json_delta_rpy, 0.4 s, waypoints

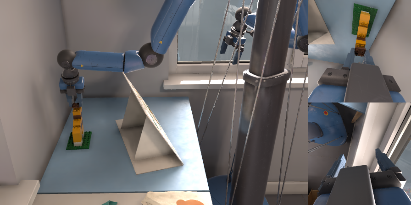R 261 -173 993, 24 6 -97, 97 -7 23, 94. L 350 605 914, 22 -11 -97, 46 89 0, 31. Base. Camera -887 974 1570, 75 -46 -47, -53 -85 -1

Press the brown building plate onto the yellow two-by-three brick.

{"right": {"position": {"x": 0.1, "y": 0.0, "z": 0.0}}, "left": {"position": {"x": 0.0, "y": 0.1, "z": -2.8}, "rotation": {"roll": -0.2, "pitch": 0.1, "yaw": 0.1}, "grip": 0.22}, "base": {"forward": -0.1, "left": 0.0, "turn_left": 0.0}}
